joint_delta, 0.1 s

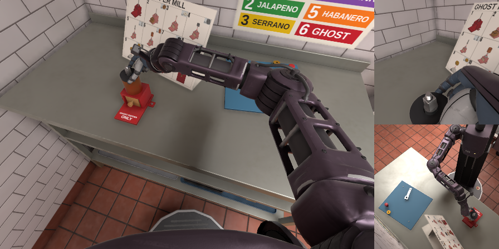R joints 75 15 -81 83 57 -39 82, 571 165 134, -12 70 -70, 99 16 0, 36, tips 13 5 105, 13 71 106, 6 38 53, -9 36 47, -18 35 43. Torso joints 666. Base. Head -2 57. Camera 121 -4 514, 54 -2 -84, -4 -100 0

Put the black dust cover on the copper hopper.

R505507504509503493503504t500496500i500504500m500499501r500500500l500500500
